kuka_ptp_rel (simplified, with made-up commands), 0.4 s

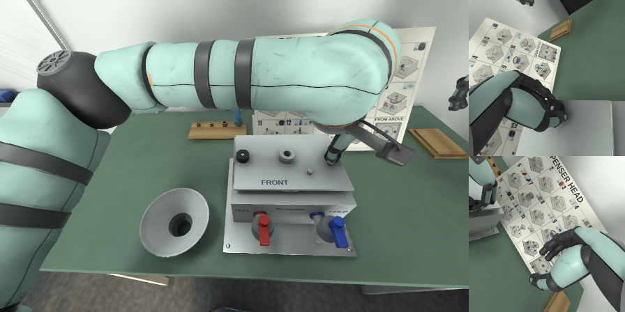R joints 87 98 -34 109 130 -92 43, 531 -309 221, 0 0 -100, 91 42 0, 31, tips 13 17 104, 20 61 105, 6 61 105. L joints 122 32 -72 99 99 -85 84, 505 -130 133, 0 0 -100, -77 64 0, 20, tips 21 -22 104, 19 -57 106, 4 -53 105. Torso joints 97. Base. Camera 261 13 386, 64 14 -75, 15 -99 -6

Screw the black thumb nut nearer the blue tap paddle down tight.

R: PTP_REL {A1 0.03, A2 -0.01, A3 0.00, A4 0.02, A5 0.00, A6 -0.03, A7 0.05}
L: GRIP(32.6)
L: SET_thumb({thumb_x -6.1, thumb_y 4.4, thumb_z 0.1})
L: SET_index({index_x 0.0, index_y -4.5, index_z -1.0})
L: SET_middle({middle_x 0.8, middle_y -7.2, middle_z 0.0})
